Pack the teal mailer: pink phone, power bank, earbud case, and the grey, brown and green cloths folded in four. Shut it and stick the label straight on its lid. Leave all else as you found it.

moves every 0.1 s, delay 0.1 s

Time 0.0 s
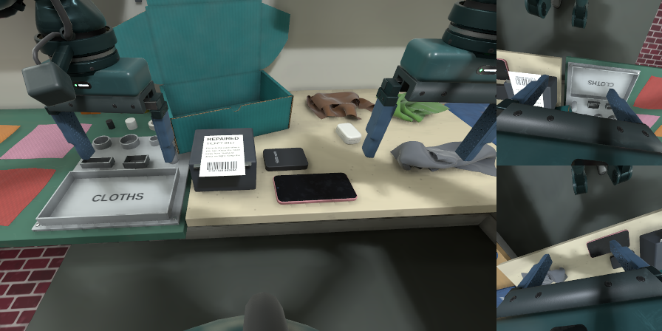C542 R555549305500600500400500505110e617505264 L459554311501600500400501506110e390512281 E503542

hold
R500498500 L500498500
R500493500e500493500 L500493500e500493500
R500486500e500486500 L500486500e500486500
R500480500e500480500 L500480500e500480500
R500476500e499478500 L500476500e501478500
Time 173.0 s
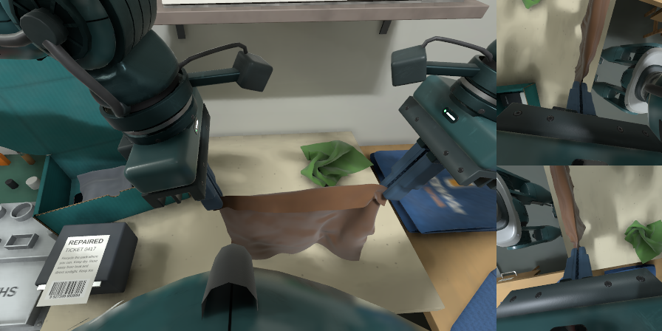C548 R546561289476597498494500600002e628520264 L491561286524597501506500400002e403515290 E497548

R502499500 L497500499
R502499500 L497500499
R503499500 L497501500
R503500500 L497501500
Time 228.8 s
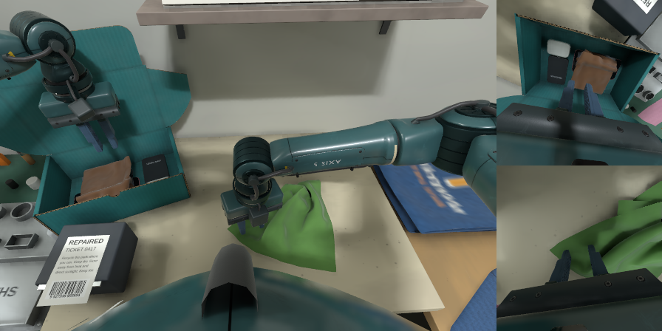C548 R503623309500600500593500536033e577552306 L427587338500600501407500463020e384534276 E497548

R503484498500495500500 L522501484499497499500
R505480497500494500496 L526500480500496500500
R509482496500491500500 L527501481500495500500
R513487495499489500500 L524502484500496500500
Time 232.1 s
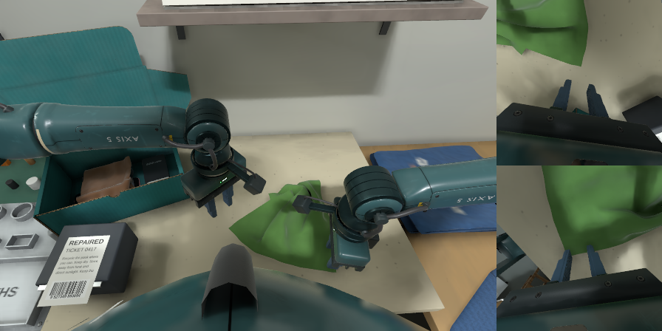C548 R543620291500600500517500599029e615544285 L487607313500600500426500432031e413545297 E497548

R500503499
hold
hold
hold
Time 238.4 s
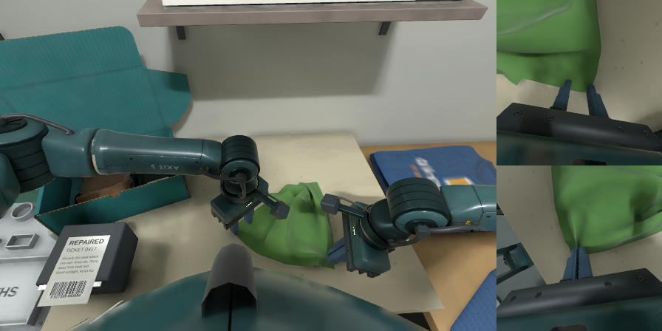C548 R543620291473596504517500599002e626544269 L498622310500600500426500432030e424554300 E497548

hold
hold
L499503499
L499503499500500500493
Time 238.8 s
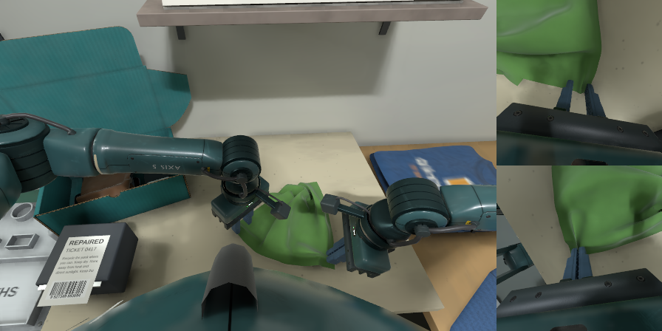C548 R543620291473596504517500599002e626544269 L498622310500600500426500432024e425553300 E497548

hold
hold
hold
L499504499499500500493
hold
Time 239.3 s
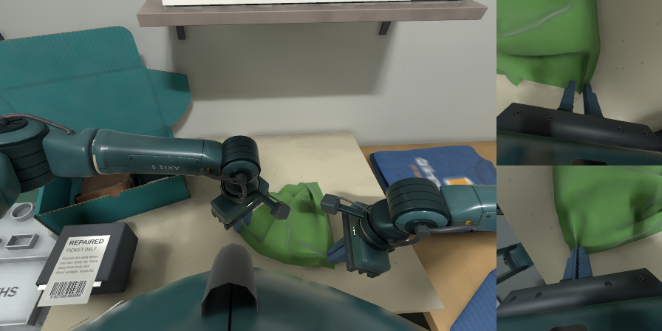C548 R543620291473596504517500599002e626544269 L498622310500600500426500433017e425553300 E497548

L499504500500500500496
L499503500
L500503500500500501497
hold
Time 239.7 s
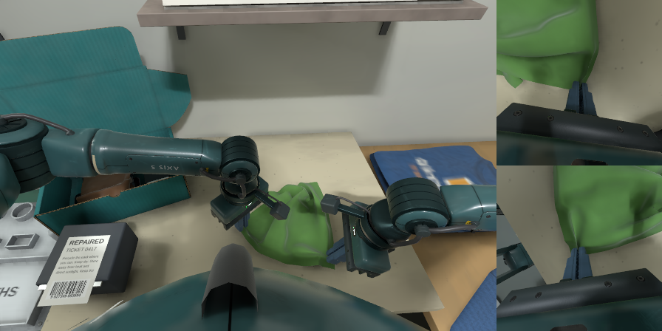C548 R543620291473596504517500599002e626544269 L498622310500600500426500433002e425553300 E497548

hold
hold
R499497501 L499499499500498498500
R499493501500499500500 L498494498500496497500
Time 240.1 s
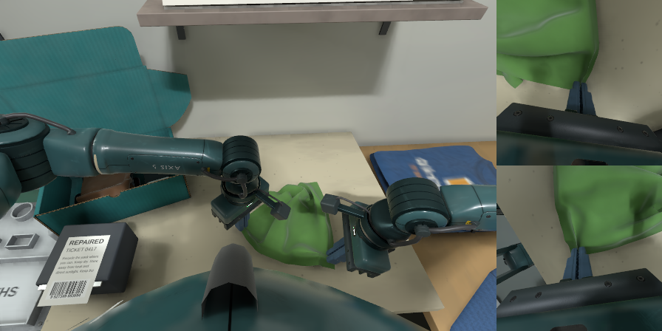C548 R543620291473596504517500599002e626544269 L498622310500600500427500432002e424553300 E497548

R500488501500498499500 L497487497500493496500
R501485501 L496481497499490495500
R500482502500498499500 L496478495499489494500
R500481502500497499500 L496478494499488495500
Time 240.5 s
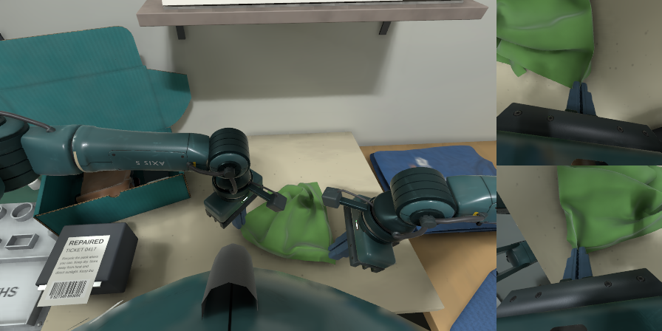C548 R543614291474596504515500599002e627542269 L496615309507600500436505423002e418552298 E497548

R501479501500497499500 L496477491499487496500
R502477501500497499500 L495476489498486496500
R502475501500496500500 L495474487498485496500
R502473501499496500500 L495474486498484496500
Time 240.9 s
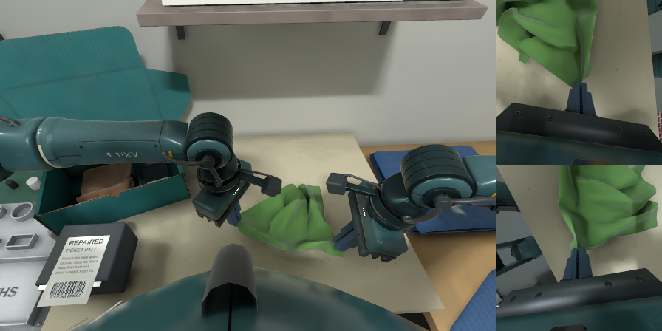C548 R543605292475597503510500600002e628538267 L494605304513599500453506412002e412549296 E497548

R502473501499496499500 L496474485498484497500
R502473501499496499500 L495474485497484497500
R502473501498496500500e500488499 L495474486496484497500e493495496
R502473500498496500500 L496474485496485497500e491489497
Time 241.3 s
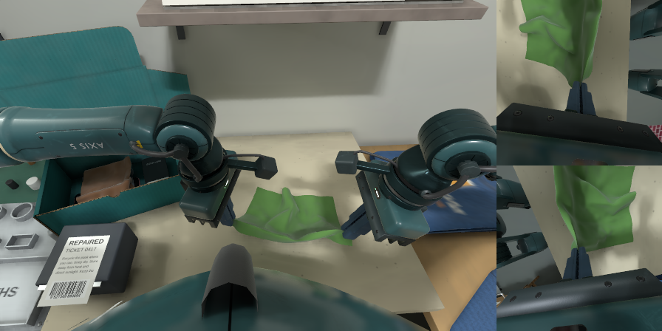C548 R544593292475597500504501600002e628534267 L492594298518598500475505403002e407546294 E497548

R502473498496496500500 L496474484494487498500
R502473496494496499500 L497472484493488498500
R502472495492497499500 L498472485490490499500
R502472493490497500500 L498472485489492499500
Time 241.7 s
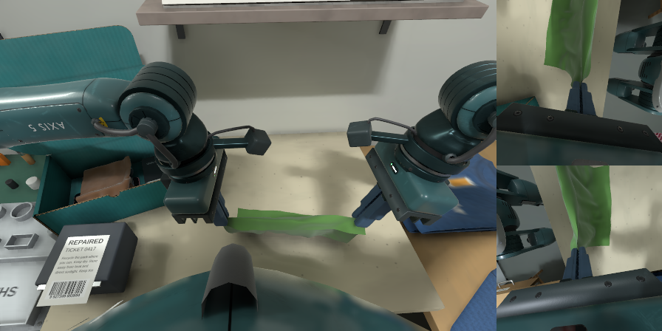C548 R545581291476597491499509600002e628530267 L491582292521598494493495400002e405540294 E497548

R502471491488498500500 L499472485487493499500
R501471489487498500500e495489507 L499472484486494499500
R501471489487498499500e496488507 L499472484484495499500
R502472489487498499500 L500472485485495498500
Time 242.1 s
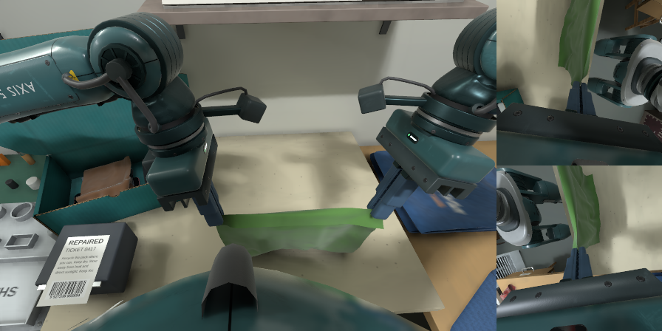C548 R546569287477594474496526597002e626526270 L491570285524594476501475403002e404537294 E497548

R502477491489498500500 L500477488488496499500
R502483494492498500500 L500483491491497500500
R501491497495499500500 L500491495
L499497498498500500500
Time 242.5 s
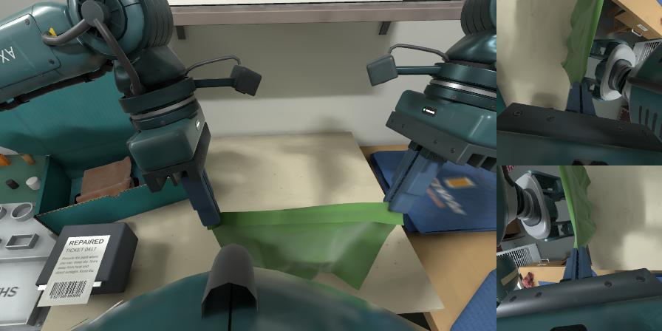C548 R546562285478590462494537593002e625525272 L491563281526590465506463407002e404535294 E497548

hold
hold
hold
hold
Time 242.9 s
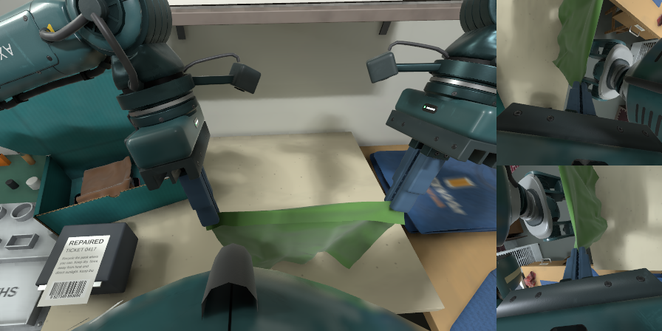C548 R546562284477590462494538592002e625525272 L491563281526590465505462408002e404536294 E497548

hold
hold
hold
hold
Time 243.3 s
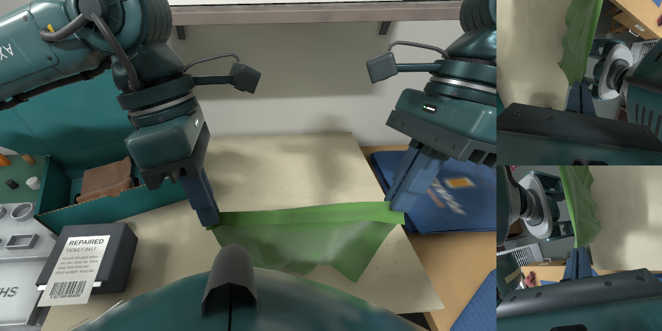C548 R546562284477590462494538592002e625525272 L491563281526590465505462408002e404536294 E497548

hold
hold
hold
hold
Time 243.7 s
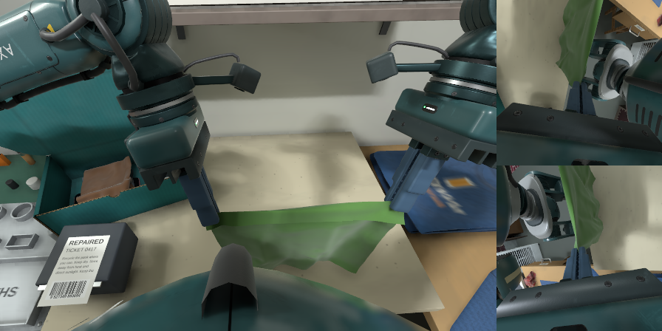C548 R546562284477590462494538592002e625525272 L491563281526590465505462408002e404536294 E497548

hold
hold
hold
hold
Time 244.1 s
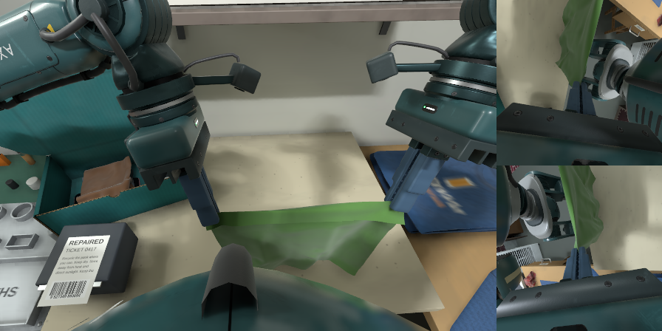C548 R546562284477590462494538592002e625525272 L491563281526590465505462408002e404536294 E497548

hold
hold
hold
hold
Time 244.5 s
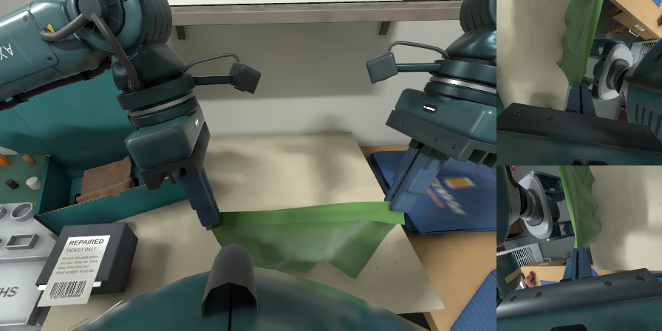C548 R546562284477590462494538592002e625525272 L491563281526590465505462408002e404536294 E497548

hold
hold
hold
hold
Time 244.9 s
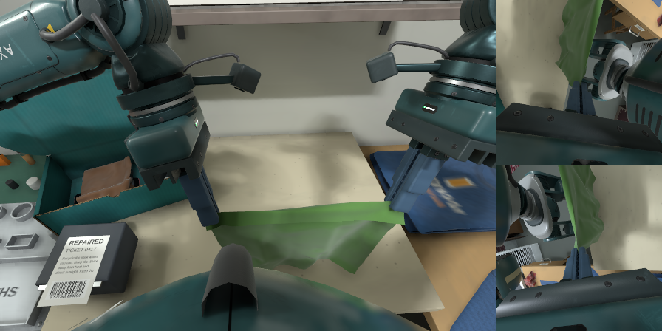C548 R546562284477590462494538592002e625525272 L491563281526590465505462408002e404536294 E497548

hold
hold
hold
hold
hold
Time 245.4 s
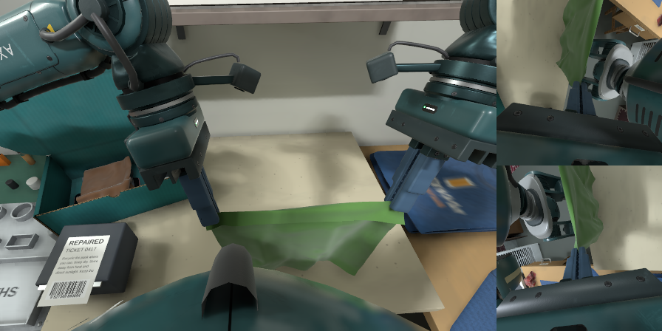C548 R546562284477590462494538592002e625525272 L491563281526590465505462408002e404536294 E497548

hold
hold
hold
hold
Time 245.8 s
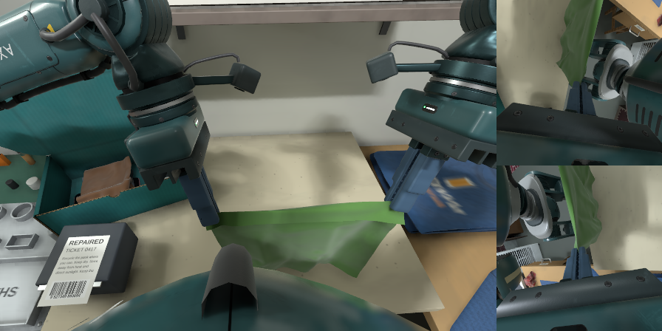C548 R546562284477590462494538592002e625525272 L491563281526590465505462408002e404536294 E497548

hold
R501501497499500499500 L500501497498500500500
R501501493496500499500 L501501494496500500500
R502502487492500499500 L501501488492500500500
R502503482489500499500 L501501482489500500500
R502503479488500499500 L502501479488500499500
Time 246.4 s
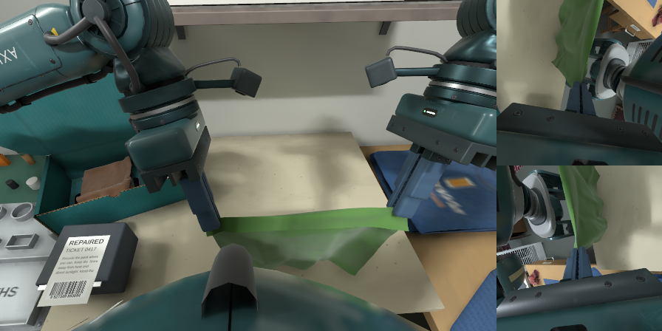C548 R547562282478588457495543590002e625525272 L491563278527587459505457410002e405537294 E497548

R501502478488500499500 L502501479488500499500
R501502479489500499500 L501502480489500500500
R501502481491500499500 L501502481491500500500
R502502482493500499500 L501502482493500499500
